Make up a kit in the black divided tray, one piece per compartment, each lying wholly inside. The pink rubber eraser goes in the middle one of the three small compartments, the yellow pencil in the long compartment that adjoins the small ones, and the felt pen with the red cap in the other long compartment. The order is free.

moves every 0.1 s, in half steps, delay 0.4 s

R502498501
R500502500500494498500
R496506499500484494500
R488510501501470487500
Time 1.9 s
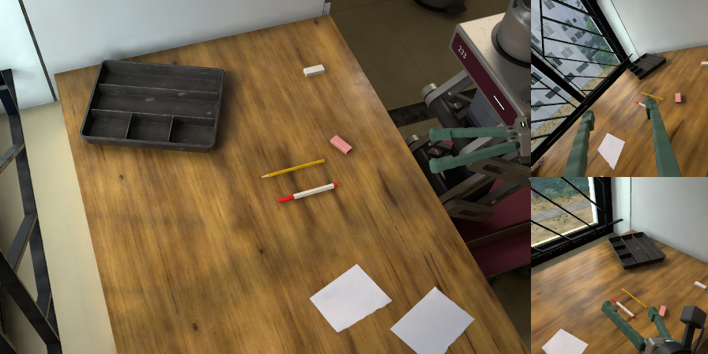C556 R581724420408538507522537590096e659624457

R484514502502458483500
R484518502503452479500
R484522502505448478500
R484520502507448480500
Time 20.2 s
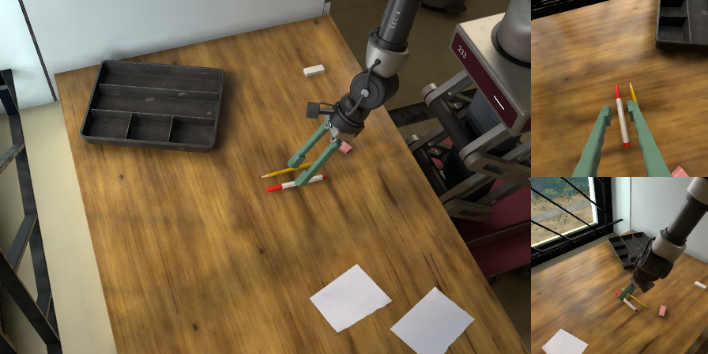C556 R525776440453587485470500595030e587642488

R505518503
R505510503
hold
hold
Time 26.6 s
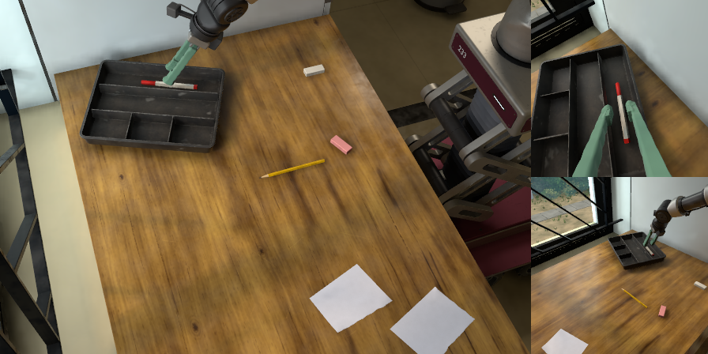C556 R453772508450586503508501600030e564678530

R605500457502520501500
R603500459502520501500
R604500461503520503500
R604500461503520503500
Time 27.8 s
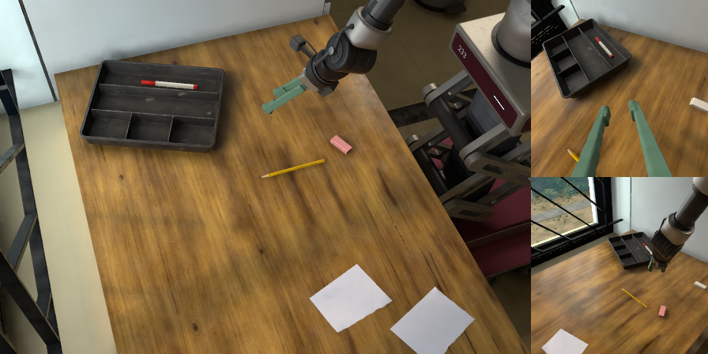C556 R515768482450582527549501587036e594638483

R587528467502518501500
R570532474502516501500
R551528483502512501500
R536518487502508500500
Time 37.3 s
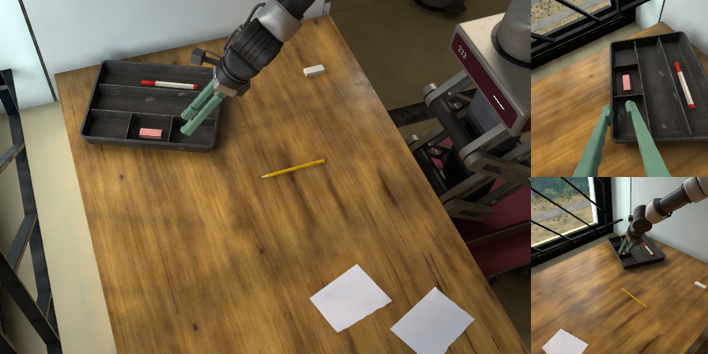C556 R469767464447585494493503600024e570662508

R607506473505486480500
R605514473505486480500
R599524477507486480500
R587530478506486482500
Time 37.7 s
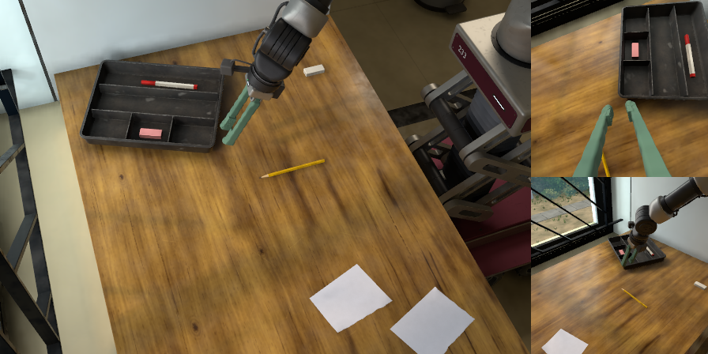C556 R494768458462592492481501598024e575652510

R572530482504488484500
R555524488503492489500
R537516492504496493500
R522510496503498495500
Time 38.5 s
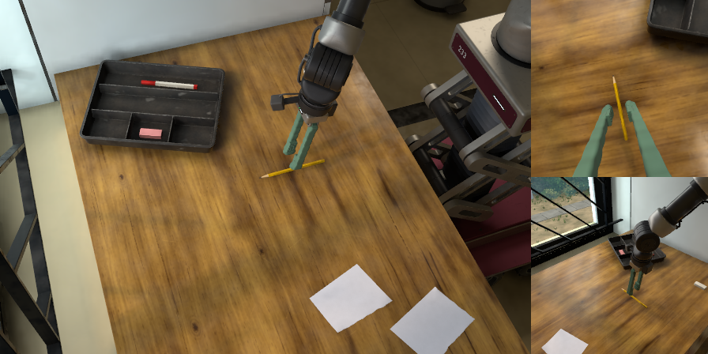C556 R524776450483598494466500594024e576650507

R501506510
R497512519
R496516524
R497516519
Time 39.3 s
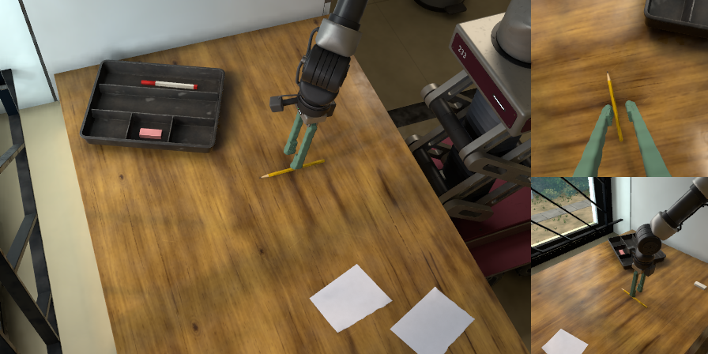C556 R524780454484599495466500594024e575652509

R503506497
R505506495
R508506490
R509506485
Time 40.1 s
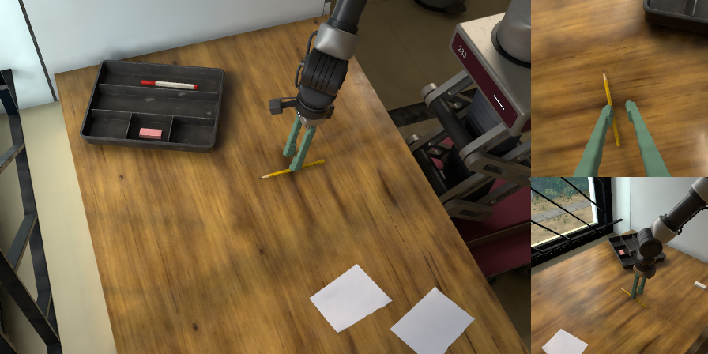C556 R524783453484599494466500594025e574654508

hold
hold
hold
hold
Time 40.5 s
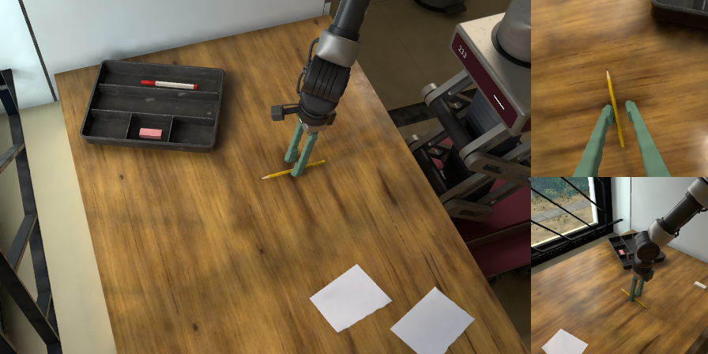C556 R525784451484599494465500594021e574655506

R502506501500500500497
hold
hold
hold
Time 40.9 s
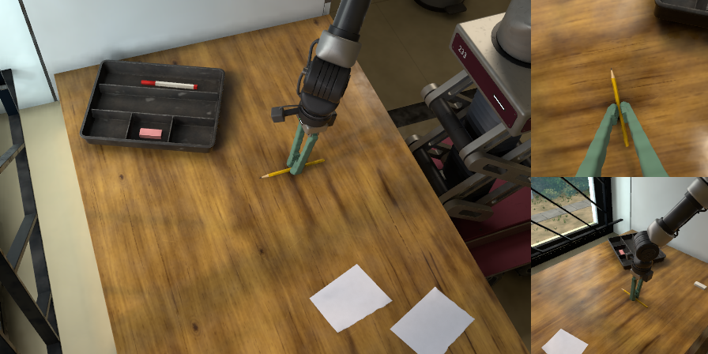C556 R525784451485599494465500594004e573656506

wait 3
R502502501500500502518
R502498501
R505500495
R505504488
R506504490
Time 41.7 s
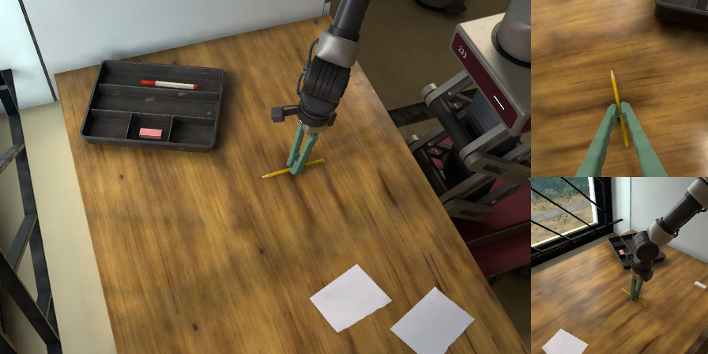C556 R525784451485599494465500594004e574655506

hold
hold
hold
R506504490498500500484
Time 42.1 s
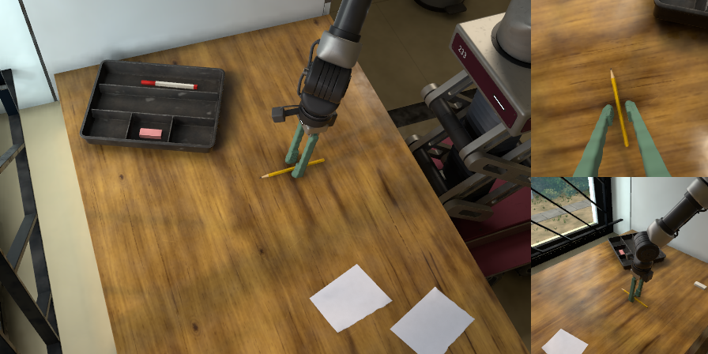C556 R525784451484599495465499594022e574655505

hold
R504504493
hold
hold
R501504504500500500497
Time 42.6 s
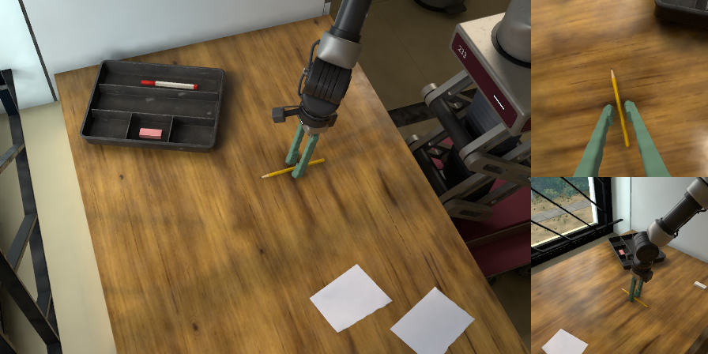C556 R525784450484599494465500594016e574655505

hold
hold
R499484504
R494464508500502500500
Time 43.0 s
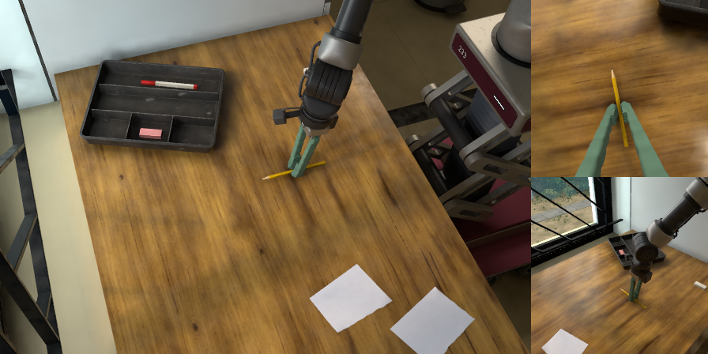C556 R526784449484599494465500594005e574655505

R481438513497508503500
R467424523495512503500
R452424529491512504500
R440436538491514504500
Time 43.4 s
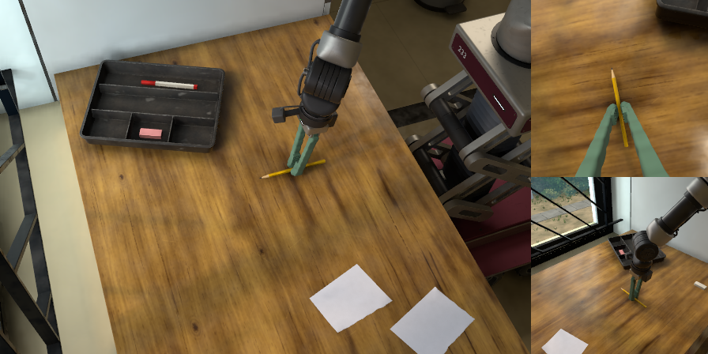C556 R525783450485599494465501594005e574655505

R427456544491514504500
R419476548491514506500
R416492550491514506500
R413494549491514506500
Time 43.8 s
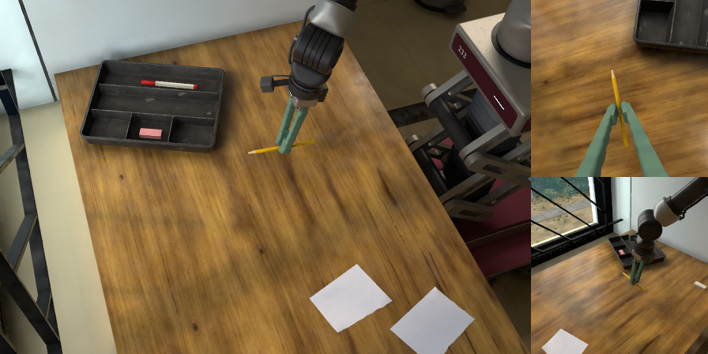C556 R516768455481598490473504596005e577649513

R414496551491514506500
R414498551492514508500
R414498551492514508500
R414496551494514508500
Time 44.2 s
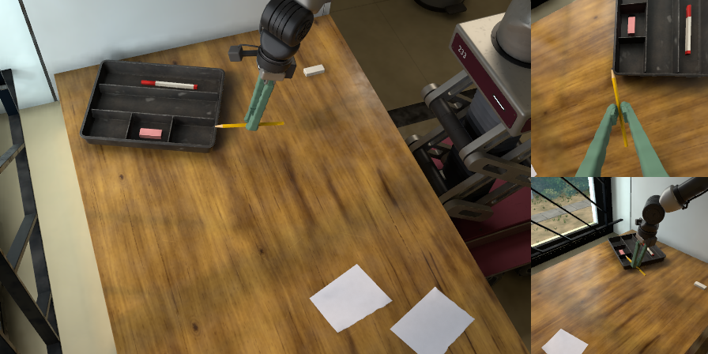C556 R498763465477596487483510598005e575652522

R416496550494514508500
R419498548492514508500
R429498545494514510500
R443500537496512507500
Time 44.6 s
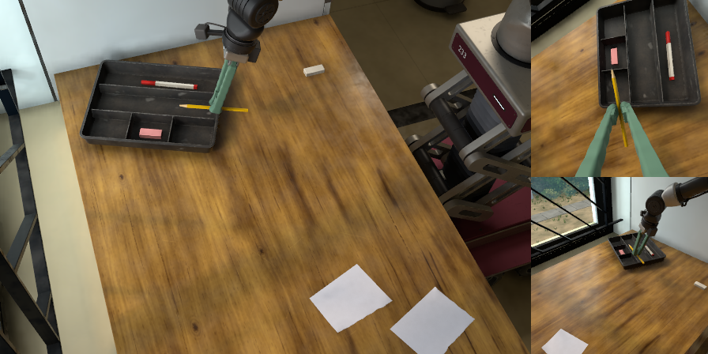C556 R479763476471594484493515599005e570662528

R459500525498508507500
R474504519497504505500
R488500511
R501498504
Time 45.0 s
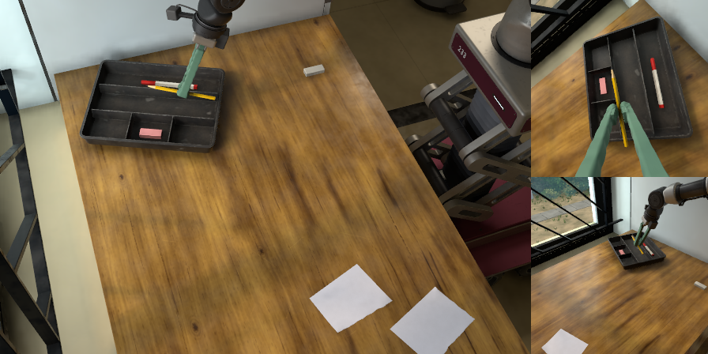C556 R461763486465592483502519598005e566674530

R506496499500502502500
hold
R506496500500500502500
hold
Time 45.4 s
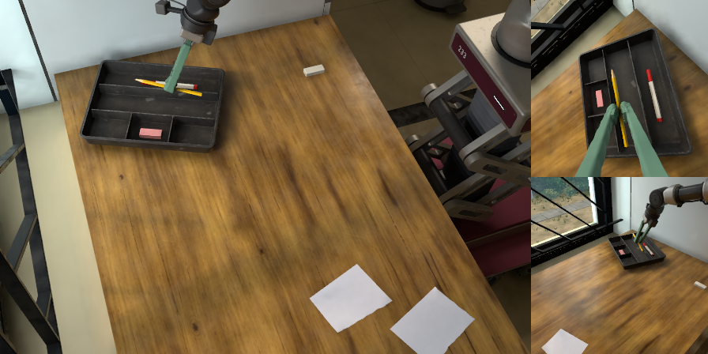C556 R455764490463591482505521598005e563681529

R506498500
R506512499
R506530499
R506546500
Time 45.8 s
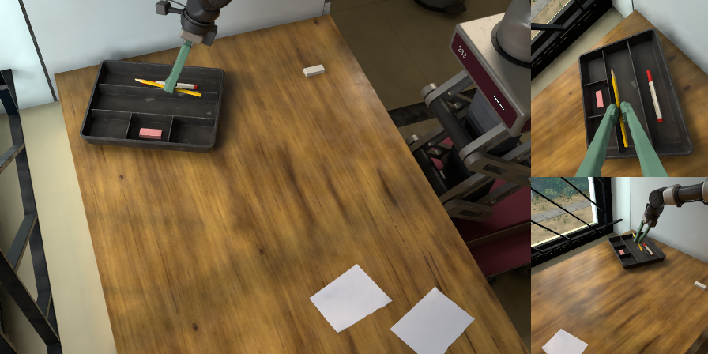C556 R455764489463591482505521598005e563681529

R506552500
R508546500
R508538500
R508526500
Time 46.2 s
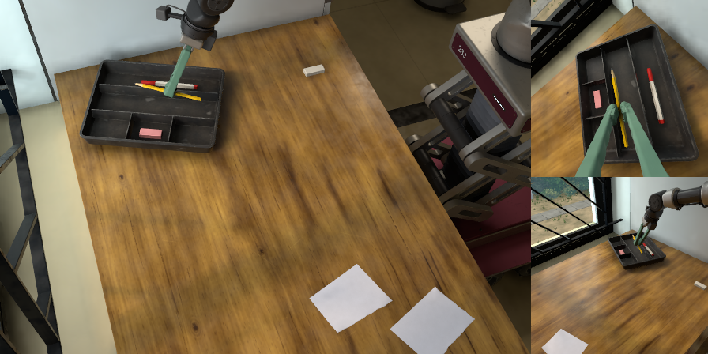C556 R455770489463591482505521598005e562684528

R508518498500502500509
R506506500
R508500500500500502500
hold
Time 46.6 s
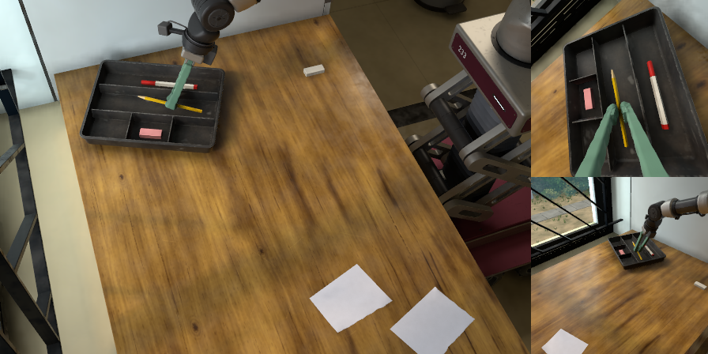C556 R455780489463591482505521598005e561690527

hold
hold
R506478500
R508458500
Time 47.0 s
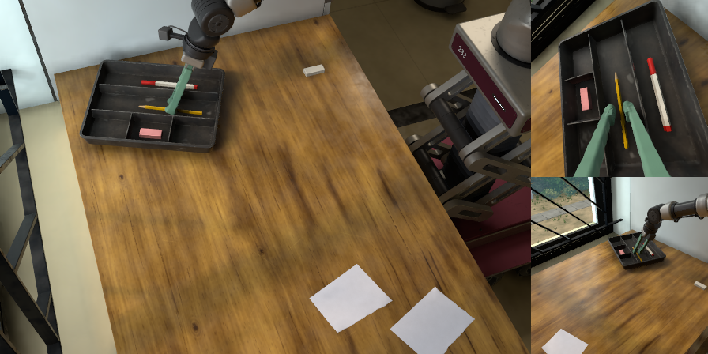C556 R455781489463591483506521598015e561691527

R513436501
R519426503498500500525
R532420504499500502500e506472507
R547422507
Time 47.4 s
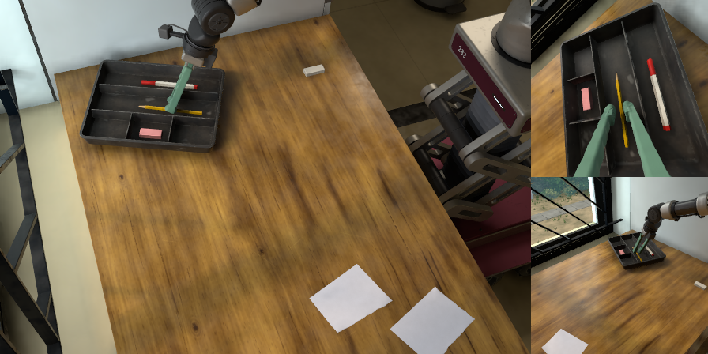C556 R454777489462591483506521598015e562688527

R550432508500500502500
R543446506
R534462504500500500500
R526472504
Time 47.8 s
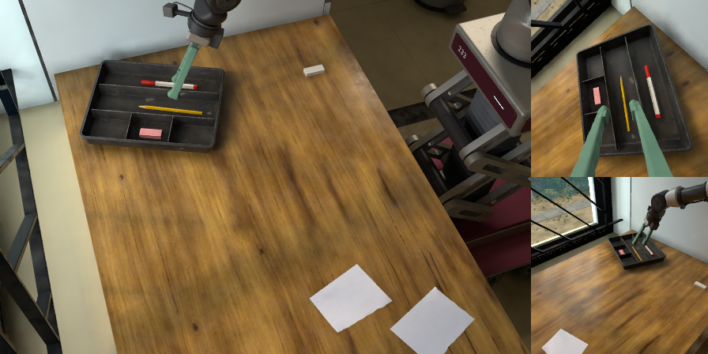C556 R461762490461591483506521598040e567672534

R517484504
hold
hold
hold
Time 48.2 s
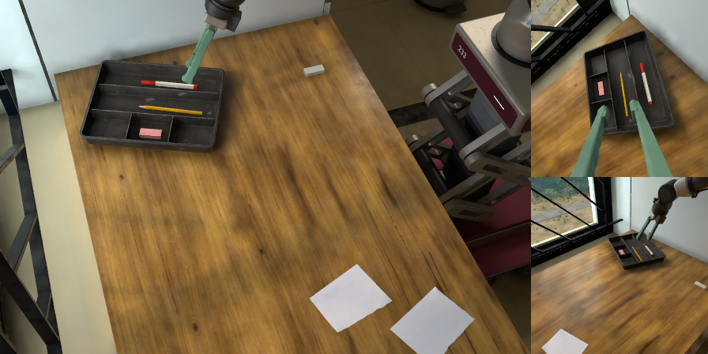C556 R468753491460590483506521598040e572661537

hold
hold
hold
hold
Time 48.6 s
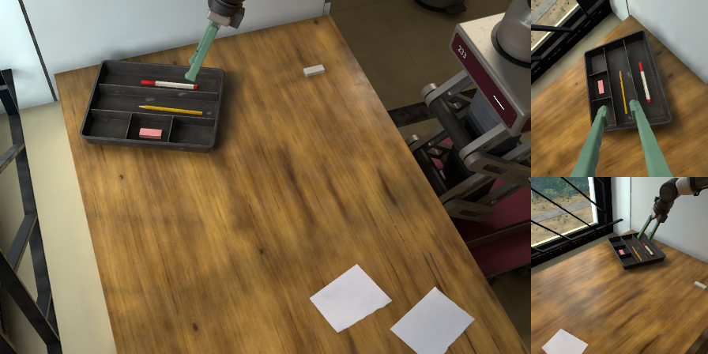C556 R468753491461590483506521598040e572660538

hold
hold
hold
hold
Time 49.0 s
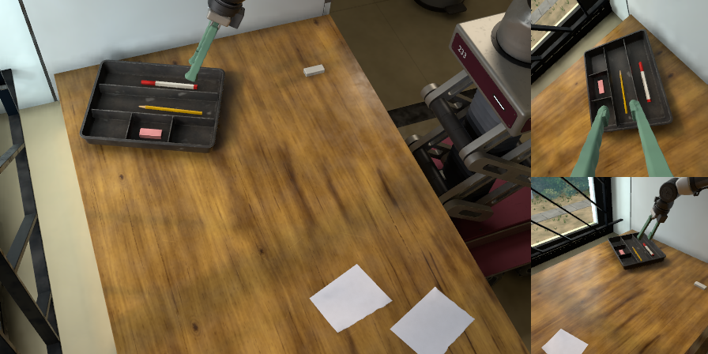C556 R468753491461590483506521598040e572660538

hold
hold
hold
hold
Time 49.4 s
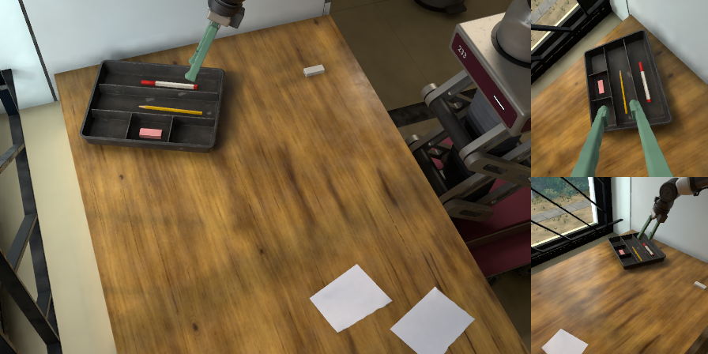C556 R468753491461590483506521598040e572660538

done
